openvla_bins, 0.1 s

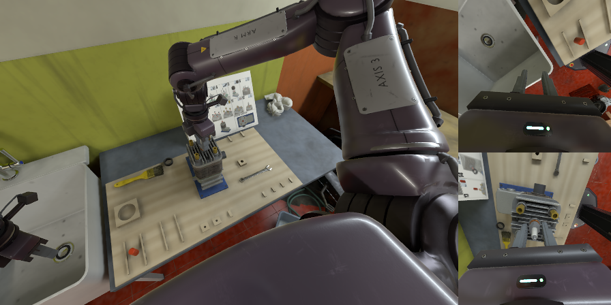R -92 -30 596, 0 61 79, 63 62 -47, 30. L -492 266 462, -1 65 76, 97 19 -15, 30. Base. Head -28 52. Camera 1501, 0 -61 -79

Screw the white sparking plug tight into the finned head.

128 128 128 128 128 128 0 128 128 128 128 128 128 70 128 128 128 128 128
